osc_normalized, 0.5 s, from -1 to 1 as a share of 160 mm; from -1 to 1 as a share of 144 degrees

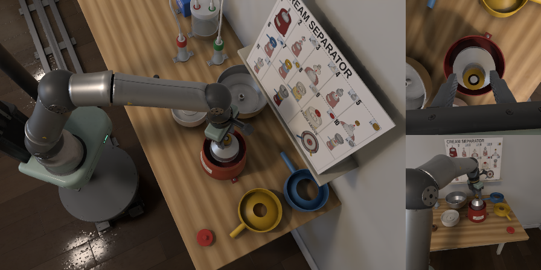R 602 168 995, 18 -5 -98, -22 -98 0, 50. Base. Camera 647 -172 1934, -11 33 -94, 95 31 -1

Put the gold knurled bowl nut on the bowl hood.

[0.011, -0.003, -0.003, 0.017, 0.068, 0.008, 0.09, 0.000, 0.000, 0.000]
